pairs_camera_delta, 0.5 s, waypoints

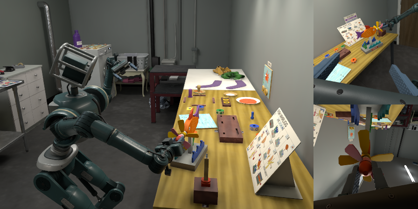R 94 154 1200, 43 -31 85, -86 17 49, 26. L -179 -193 1744, 61 48 -63, -76 58 -29, 110. Base. Camera 709, -3 -95 -32

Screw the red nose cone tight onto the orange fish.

R: position x=+0 y=+0 z=+0 rotation rx=+24.8 ry=-17.9 rz=+50.9 grip=-3 | L: position x=+0 y=+0 z=+0 rotation rx=+0.0 ry=+0.0 rz=-0.1 | base forward=+0 left=+0 turn_left=+0.0
